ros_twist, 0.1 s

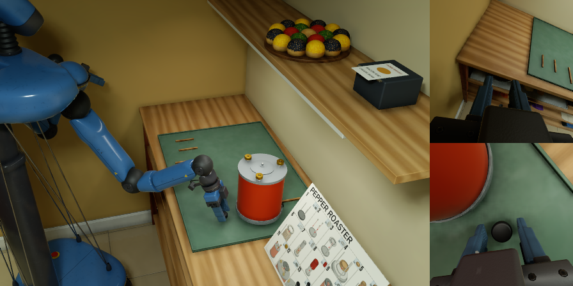R 189 -780 37, 9 -35 -93, -97 -24 0, 48. L 502 52 254, 61 -58 -55, -62 -78 13, 28. Base. Camera -902 -1330 1156, 73 40 -55, 48 -88 1

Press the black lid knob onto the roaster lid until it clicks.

right_twist: {linear: {x: 0.000, y: 0.000, z: 0.000}, angular: {x: 0.00, y: 0.00, z: 0.00}}
right_gripper: {position: 0.048}
left_twist: {linear: {x: 0.000, y: 0.000, z: 0.000}, angular: {x: 0.00, y: 0.00, z: 0.00}}
left_gripper: {position: 0.028}
cmd_vel: {linear: {x: 0.000, y: 0.000}, angular: {z: 0.00}}
